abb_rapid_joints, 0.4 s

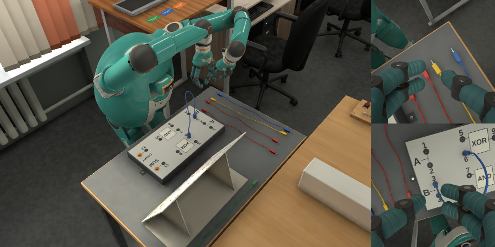R joints 149 41 -90 100 -54 89 17, 368 13 263, 7 -13 -99, -37 -92 10, 17, tips 0 -17 145, 12 17 146, -12 17 146. L joints 109 69 -73 115 -55 106 118, 335 200 158, -44 14 -89, 66 72 -22, 17, tips 0 18 145, 12 -16 147, -12 -17 147. Torso joints 433. Base. Camera 951 -895 1109, -43 56 -71, 82 56 -5
T_ROB_R: MoveAbsJ [149.2,40.9,-90.3,100.4,-53.6,89.3,17.1], vmax, fine, tool0;
T_ROB_R: g_MoveTo 16.5;
T_ROB_R: Set_thumb [0.0,-17.0,145.0];
T_ROB_R: Set_index [11.5,16.6,146.2];
T_ROB_R: Set_middle [-11.5,16.7,146.5];
T_ROB_L: MoveAbsJ [109.1,69.1,-73.5,114.8,-54.5,106.3,117.8], vmax, fine, tool0;
T_ROB_L: g_MoveTo 16.9;
T_ROB_L: Set_thumb [0.0,17.5,145.5];
T_ROB_L: Set_index [11.5,-16.4,146.8];
T_ROB_L: Set_middle [-11.5,-16.6,146.9];
Set_torso [432.6];
Set_base [0.0,0.0,0.0];

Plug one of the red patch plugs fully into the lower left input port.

T_ROB_R: MoveAbsJ [149.6,48.3,-90.8,110.1,-59.2,91.2,12.4], vmax, fine, tool0;
T_ROB_R: g_MoveTo 16.0;
T_ROB_R: Set_thumb [0.0,-17.1,145.0];
T_ROB_R: Set_index [11.5,16.7,146.1];
T_ROB_R: Set_middle [-11.5,16.5,146.7];
T_ROB_L: MoveAbsJ [105.8,56.8,-78.5,98.5,-49.4,105.2,125.1], vmax, fine, tool0;
T_ROB_L: g_MoveTo 17.5;
T_ROB_L: Set_thumb [0.0,17.8,145.6];
T_ROB_L: Set_index [11.5,-16.6,146.9];
T_ROB_L: Set_middle [-11.5,-17.1,146.9];
Set_base [-0.1,-0.1,0.0];
